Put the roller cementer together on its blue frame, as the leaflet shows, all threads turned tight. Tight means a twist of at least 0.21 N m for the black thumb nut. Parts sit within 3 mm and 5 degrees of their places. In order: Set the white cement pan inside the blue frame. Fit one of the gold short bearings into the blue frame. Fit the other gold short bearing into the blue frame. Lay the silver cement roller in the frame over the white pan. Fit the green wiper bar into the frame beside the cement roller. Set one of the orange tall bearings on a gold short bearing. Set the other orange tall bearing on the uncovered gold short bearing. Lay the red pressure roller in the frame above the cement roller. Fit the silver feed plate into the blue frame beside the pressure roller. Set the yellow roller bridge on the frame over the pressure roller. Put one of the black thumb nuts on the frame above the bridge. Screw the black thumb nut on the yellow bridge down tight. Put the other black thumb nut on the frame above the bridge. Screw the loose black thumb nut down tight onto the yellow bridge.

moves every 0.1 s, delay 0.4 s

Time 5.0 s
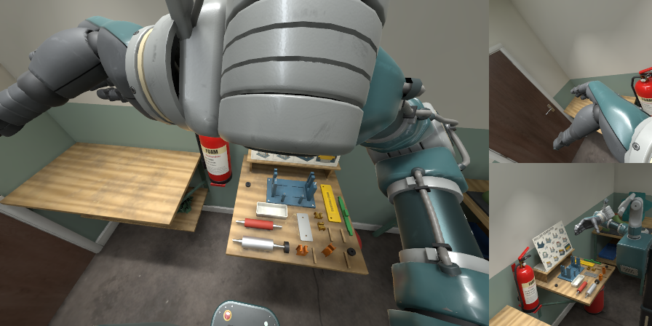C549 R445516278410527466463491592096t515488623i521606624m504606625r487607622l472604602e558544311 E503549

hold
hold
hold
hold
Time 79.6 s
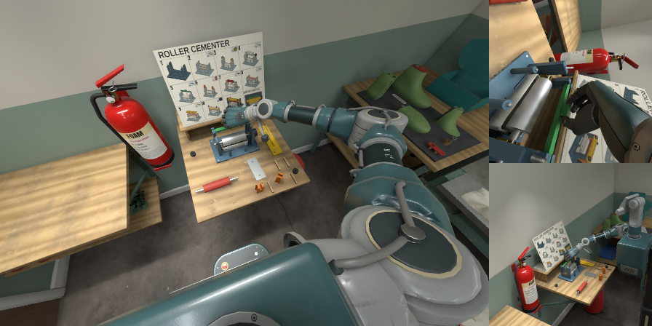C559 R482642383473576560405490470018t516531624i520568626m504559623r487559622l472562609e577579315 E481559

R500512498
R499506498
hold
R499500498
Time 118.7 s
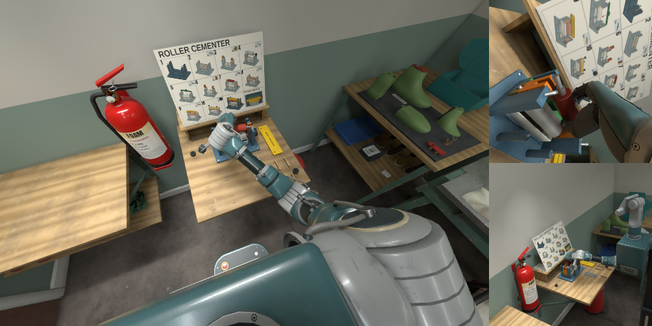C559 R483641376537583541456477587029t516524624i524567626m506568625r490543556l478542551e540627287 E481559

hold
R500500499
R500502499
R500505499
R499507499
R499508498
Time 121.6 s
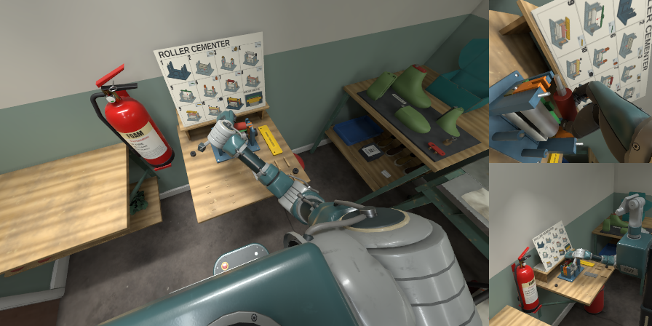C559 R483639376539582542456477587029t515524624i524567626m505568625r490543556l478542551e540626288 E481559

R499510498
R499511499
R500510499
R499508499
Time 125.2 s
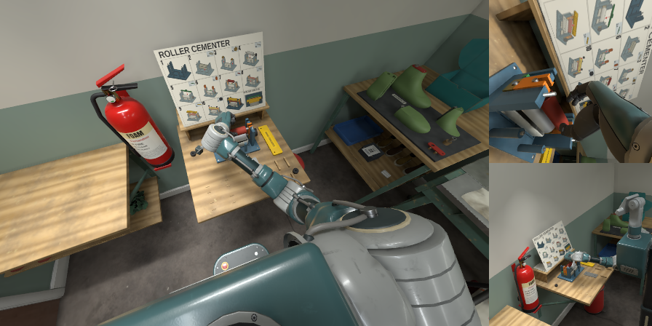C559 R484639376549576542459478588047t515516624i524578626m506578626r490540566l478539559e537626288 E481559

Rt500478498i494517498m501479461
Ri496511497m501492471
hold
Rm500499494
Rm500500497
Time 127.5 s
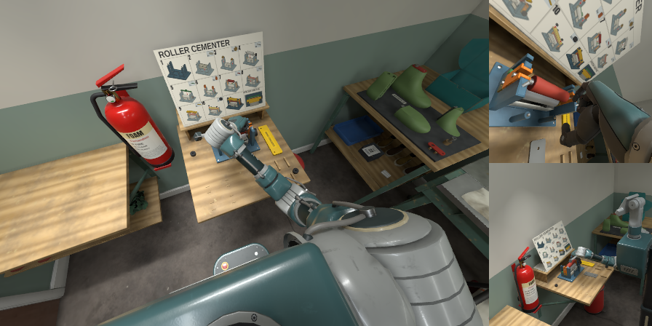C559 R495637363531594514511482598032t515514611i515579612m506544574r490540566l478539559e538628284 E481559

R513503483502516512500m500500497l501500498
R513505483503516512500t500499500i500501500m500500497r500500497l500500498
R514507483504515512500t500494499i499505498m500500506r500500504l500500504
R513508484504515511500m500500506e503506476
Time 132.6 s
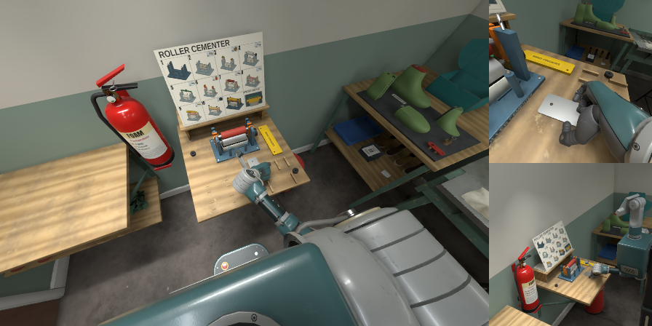C559 R512673343481588544592500540028t516517607i516577608m506544572r490540564l479539558e553636250 E481559

Rm500500497l500500498
R500500499
R500498499m500500497r499501498l500501498
R500494499
R499491499
R499485499500499500500
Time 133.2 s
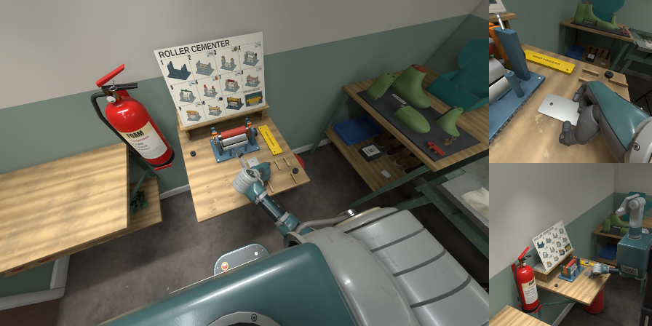C559 R512673343481588544592500540028t517517607i517577608m506544567r491540559l479540554e553636249 E481559

R500480499500497500500m500501500r500502499l500501500
R505482500500492500500
R509487501500486500500
R513492502500482500500e541488502
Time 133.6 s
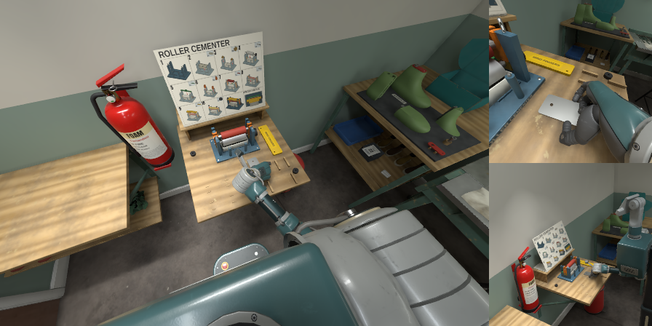C559 R512671342481588543592500540028t516518607i516577608m506544564r490541558l478540552e553636249 E481559

R515493503500480500500
R516495504500480500500
R516496504501480500500
R516497503501479500500
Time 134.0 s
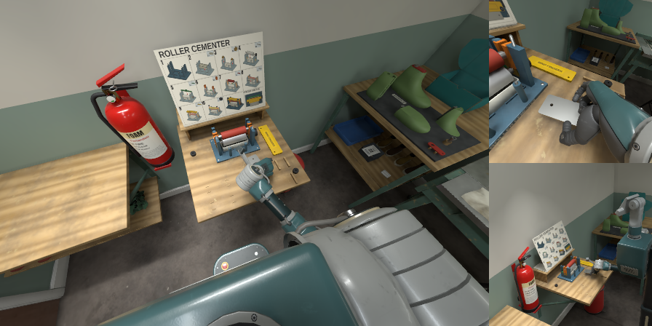C559 R514665343475588540585500552028t516518607i516577608m506545564r490542557l478541552e563633250 E481559

R516497503500479500500e547469508
R517497504500480500500e545466511
R517498504500480500500e542464512
R516498504500480500500e539462513
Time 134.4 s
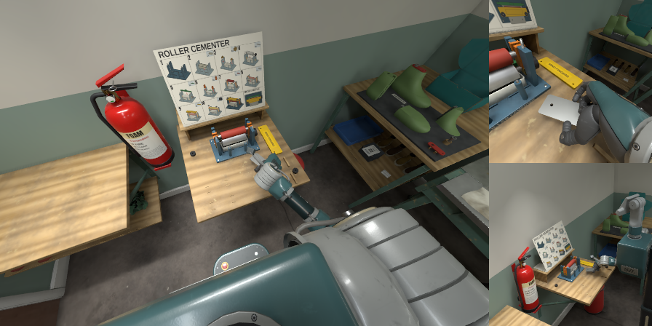C559 R520663344465588532568500574028t516518607i516577608m506545564r490543557l478541552e580625251 E481559

R516498504500480500500e536459516
R515499504501479500500e532456519
R515500504500479500500
R515500504500479500500
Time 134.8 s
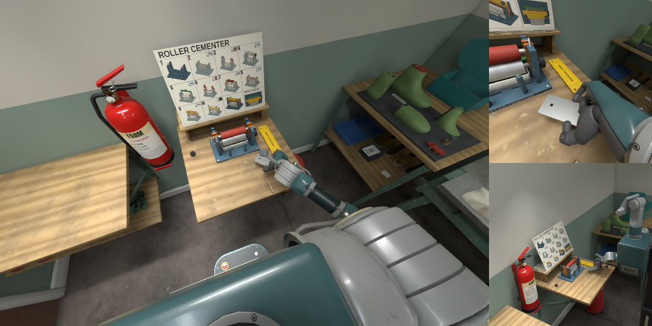C559 R526663345458588520544500590028t516518607i516577608m506545564r490543557l478541552e597611256 E481559

R515499505500480500500
R514500504500480500500
R513500504500480500500
R511501502500484500500
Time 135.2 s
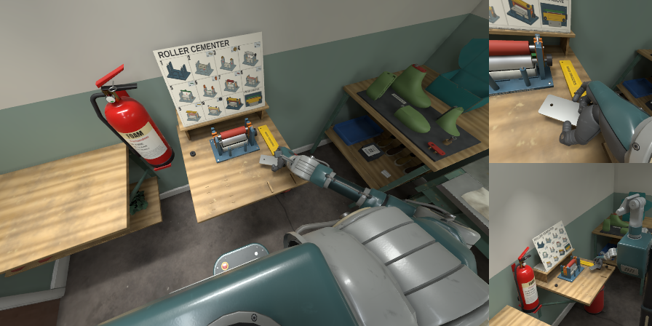C559 R532663346454588507516500599028t516518607i516577608m506545564r490543557l478541552e608594264 E481559

R509500502501490500500
R503501498500492500500
R501500498500492500500
R504500500500494500500
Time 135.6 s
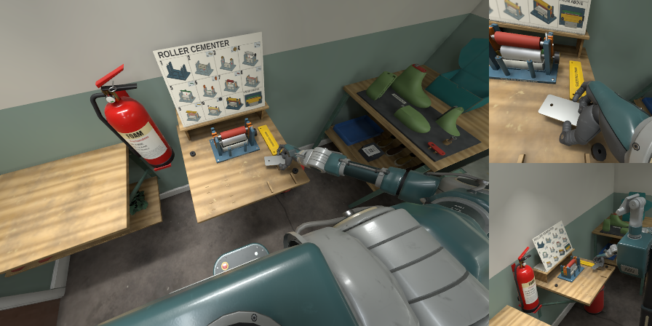C559 R538664348454589494488501599028t516518607i516577608m506545564r490543557l478541552e611577276 E481559

R506501501500495499500
R504502499500495499500e499499503
R501501498500494500500e499505500
R499501498500494501500
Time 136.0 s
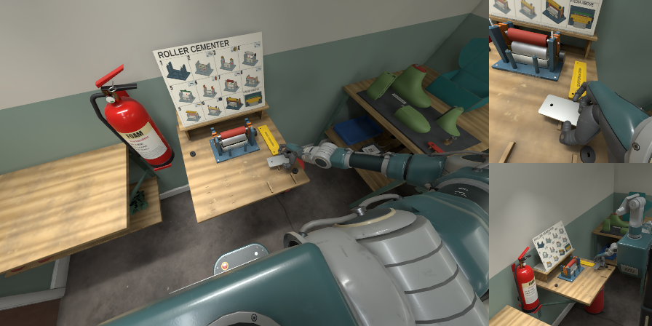C559 R540665348455588489476500597028t516518607i516577608m506545564r490543557l478541552e611571282 E481559

R499501499500494500500
R499502499500495500500
R499500500500496500500
R498500499
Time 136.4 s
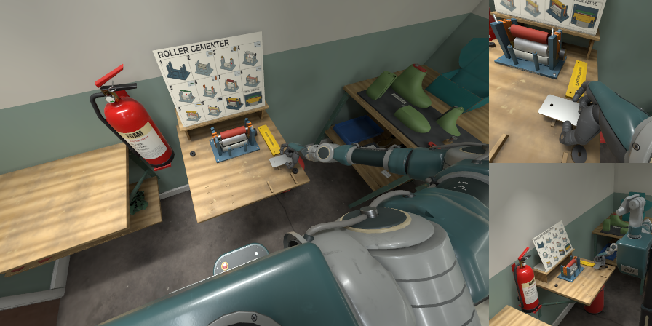C559 R543665349456589486470500595028t516518607i516577608m506545564r490543557l478541552e610571282 E481559

hold
hold
Rt501504499i500495498
hold
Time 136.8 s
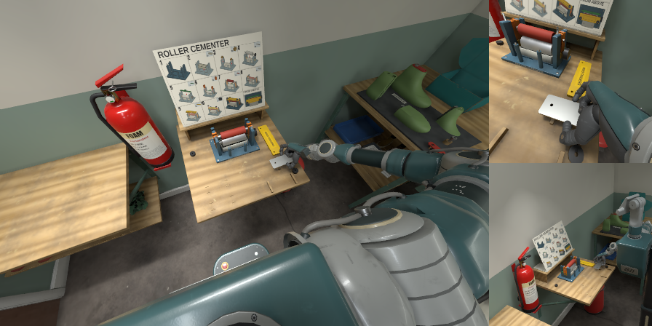C559 R543666349457589483464500593028t516518607i516577608m506545564r490543557l478541552e610573282 E481559

hold
hold
hold
hold
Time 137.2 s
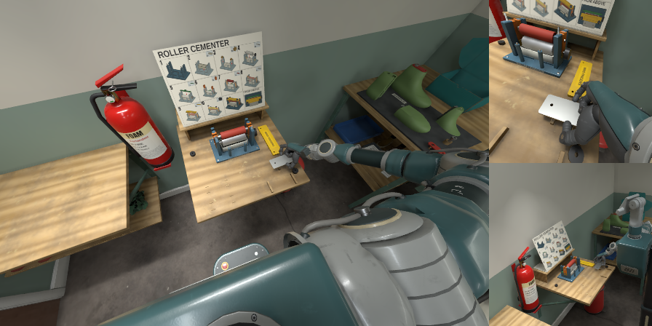C559 R543666349457589483464500593028t517517607i516577608m506545564r490543557l478541552e610574282 E481559

R498498499
hold
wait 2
R499502497499499503500
R500503496499498506500
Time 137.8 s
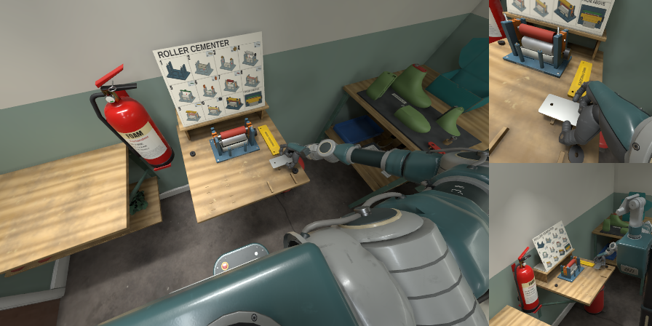C559 R543666349457589483464500593028t517517607i516577608m506545564r490543557l478541552e610573282 E481559

R500505495499499505500
R500504498
R499505499
R499505499
R499505499
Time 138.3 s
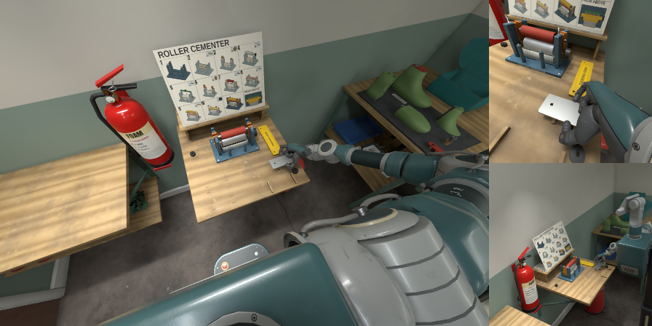C559 R543667348453586481462500593028t517517607i516577608m506545564r490543557l478541552e610577280 E481559

R499505499
hold
hold
hold
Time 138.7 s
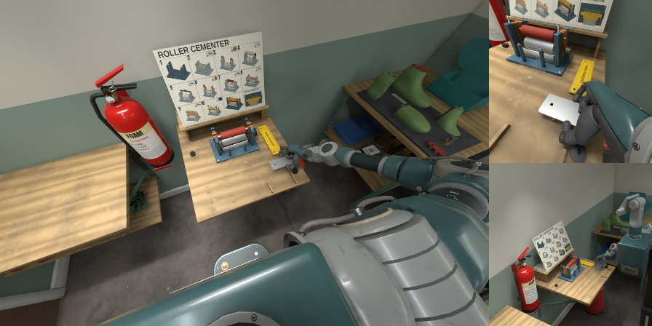C559 R543669348452586481462500593028t517517607i516577608m506545564r490543557l478541552e609579279 E481559

Rt499503499i500496499
Rt500501500i500499500
Rt500499500i500501500
hold
Rt500498501i500502502
Rt499497502i499503503
Rt499495505i499505507m500500502r500499501l500499501
Rt498496504m500499505r500498504l501498503
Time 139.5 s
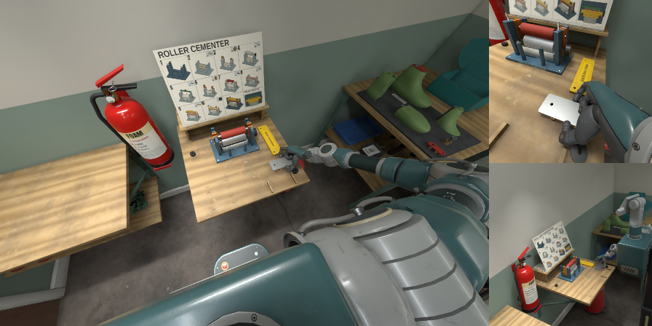C559 R543671348452586481462499593030t517516607i516578608m506545564r490543557l478541552e609580279 E481559

Ri500502503m500500506r500497505l500499503
Rt499499501m500500506r500499509
R499500499i500499499m500500505r500500508l500500502
Rr500501507
Rr500501505l500500502
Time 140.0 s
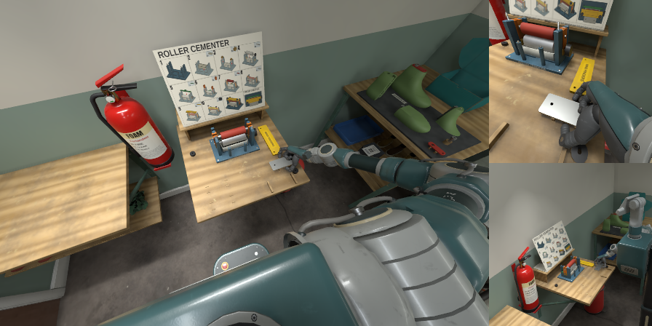C559 R543671348452586481463499593037t516511612i515583614m506544569r490540560l478540555e609580280 E481559

Rr500501503l500500502
hold
hold
R499486499t500496507i500506509r500499500l501499501
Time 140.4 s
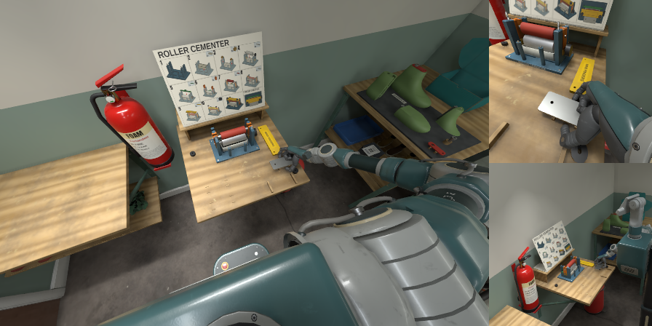C559 R543671348452586481463499593037t515511612i515582613m506544574r490540569l478540557e609580279 E481559

R499471499t500492511i500511512r500499499l501499501
R500457498t497491510i500508509r500500497
R500458495500501499500t499494506i500505504
R502480493t503496502i500502501r500500498
R502507493500501499500r500500498
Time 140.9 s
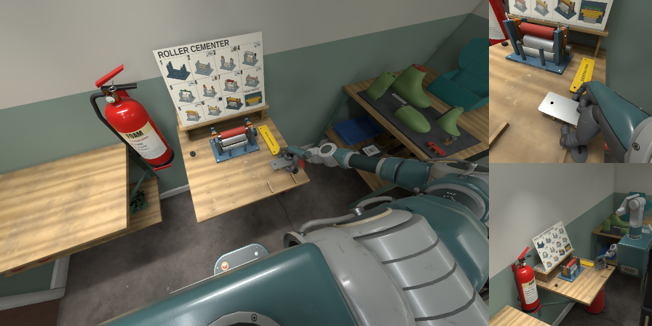C559 R543668348452586481463499593041t515509616i515586619m506544574r490540570l478539559e610575279 E481559

R501521494t501498500
R499518497t498499500
R499510499
hold
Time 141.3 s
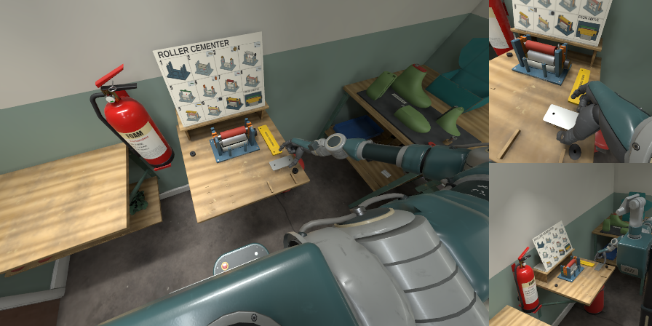C559 R544656346453586482464500593053t516501625i515594626m506544574r490540568l479539559e613567279 E481559

hold
hold
Rt499510501
Rt497512501
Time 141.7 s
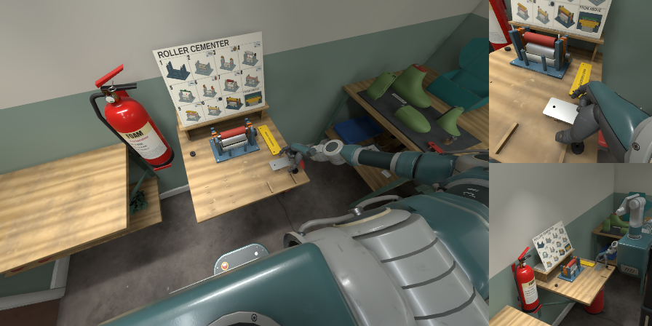C559 R544663345453586482464500593055t515499624i515594626m506544574r490540566l479539559e612571278 E481559

Rt498511501
Rt499511501
Rt501511500
hold
hold
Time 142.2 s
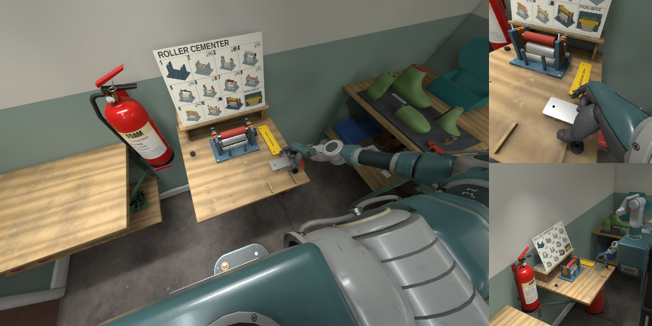C559 R544663345453586482464500593046t513508625i515594626m506544574r490540566l479539559e612571278 E481559

Rt501504500
hold
Rt501503500
hold
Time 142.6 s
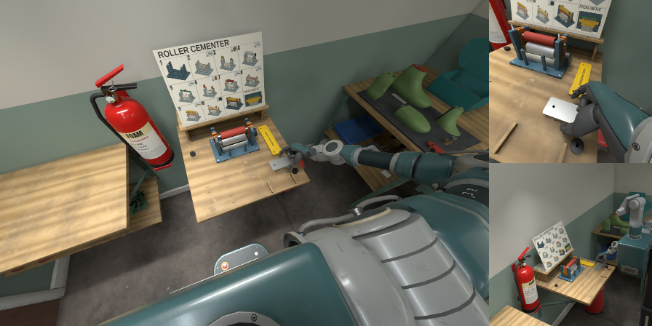C559 R544663345453586482464500593034t514520626i515594626m506544574r490540566l479539559e612571279 E481559

hold
R498508498499501500500
R498516497t500501499
R498517498e496512502
R500510499500500499500t500501499e497507502
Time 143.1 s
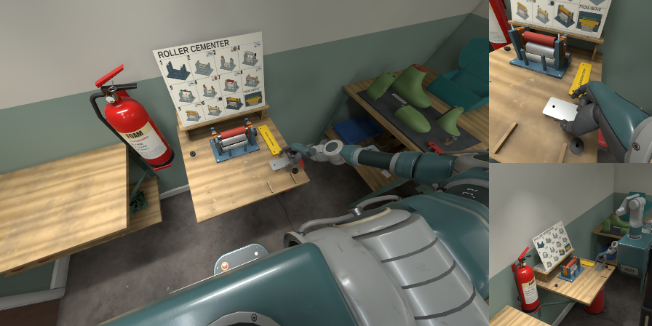C559 R544663345453586482464500593031t515523626i515594626m506544574r490540566l479539559e612571279 E481559

Rt500502500
Rt500502500
R499499499
hold
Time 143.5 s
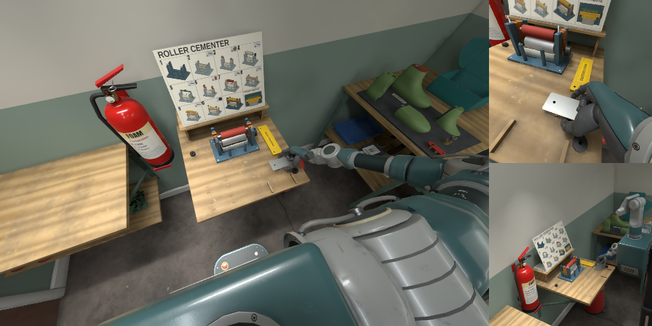C559 R544668345453586481465501594030t515524625i515594626m506544574r490540566l479539559e611574279 E481559

hold
Rt499509499
Rt500510498
Rt500510498
Rt500510498
Rt500510498
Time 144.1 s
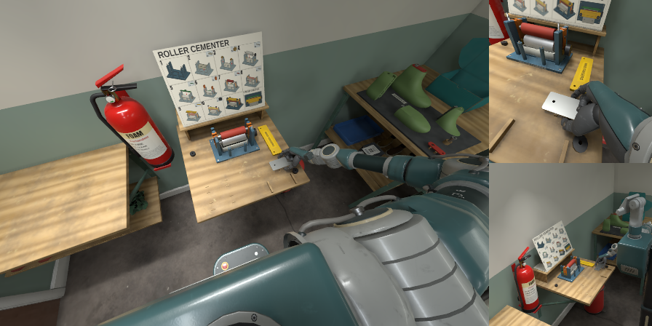C559 R544669345453586481465501594027t515527625i515594626m506544574r490540566l479539559e611575279 E481559

Rt500510497
Rt501510498
Rt502509498
Rt503508498
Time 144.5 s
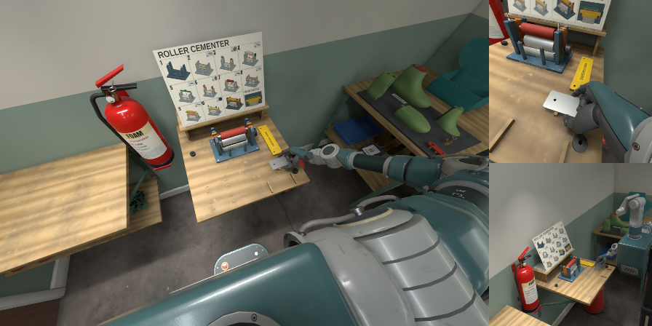C559 R544669345453586481465501594020t514536623i515598625m506544574r490540566l479539559e611575279 E481559

hold
hold
hold
R499498499
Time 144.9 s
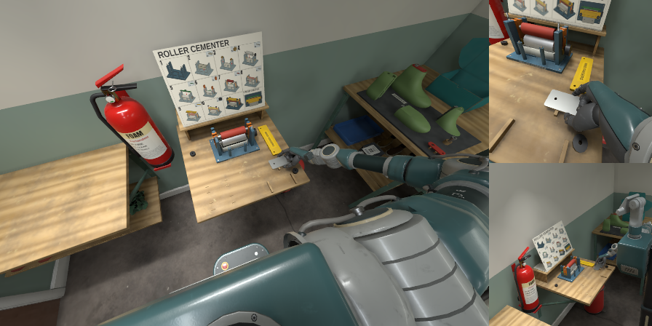C559 R544669345453586481465501594018t515539623i515600624m506544574r490540566l479539559e611575279 E481559

R499489499
R497479500
R488470502
R476468503
R466472504
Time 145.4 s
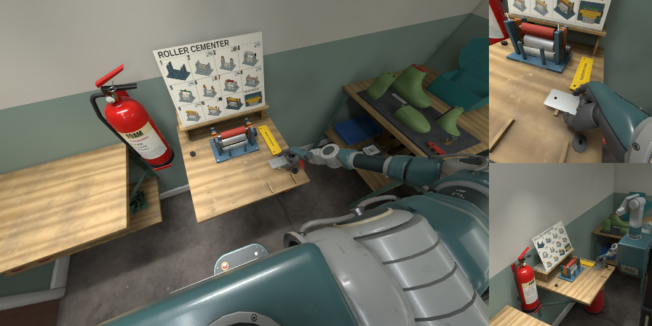C559 R544668345453586481465501594018t516539623i515600624m506544574r490540566l479539559e611574279 E481559

R460478505
R456482505
R452483505
R450485506e486517518
